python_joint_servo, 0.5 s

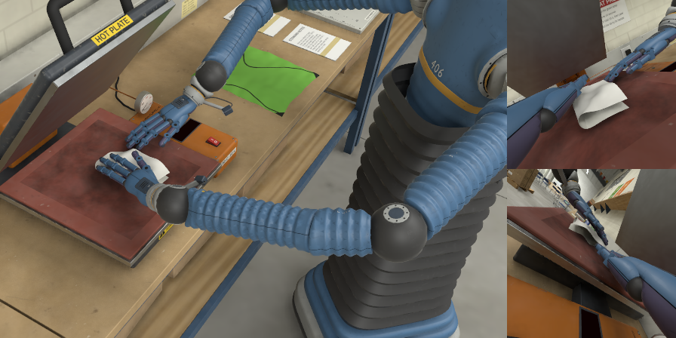R joints 59 47 -74 105 -148 39 -133, 787 -128 918, 30 20 -93, 83 43 36, 31, tips 62 120 84, 27 160 111, 4 172 118, -18 162 112. L joints 80 34 -97 73 -36 29 134, 880 55 941, -4 -50 -87, -62 69 -37, 32, tips 62 -120 84, 27 -160 111, 4 -173 118, -18 -162 112. Torso joints 457. Camera 1074 1242 2157, -27 -68 -68, -95 28 11
right.servo_j([1.038, 0.814, -1.293, 1.834, -2.591, 0.685, -2.323])
right.gripper.move(0.031)
right.move_thumb(0.062, 0.120, 0.084)
right.move_index(0.027, 0.160, 0.111)
right.move_middle(0.004, 0.172, 0.118)
right.move_ring(-0.018, 0.162, 0.112)
left.servo_j([1.396, 0.591, -1.695, 1.268, -0.631, 0.501, 2.336])
left.gripper.move(0.032)
left.move_thumb(0.062, -0.120, 0.084)
left.move_index(0.027, -0.160, 0.111)
left.move_middle(0.004, -0.173, 0.118)
left.move_ring(-0.018, -0.162, 0.112)
torso.move(0.457)

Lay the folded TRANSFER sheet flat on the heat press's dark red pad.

right.servo_j([1.034, 0.810, -1.293, 1.827, -2.597, 0.681, -2.323])
right.move_index(0.027, 0.161, 0.111)
right.move_middle(0.004, 0.172, 0.117)
left.servo_j([1.383, 0.588, -1.692, 1.265, -0.630, 0.496, 2.323])
left.gripper.move(0.031)
left.move_middle(0.004, -0.172, 0.118)
left.move_ring(-0.018, -0.163, 0.113)
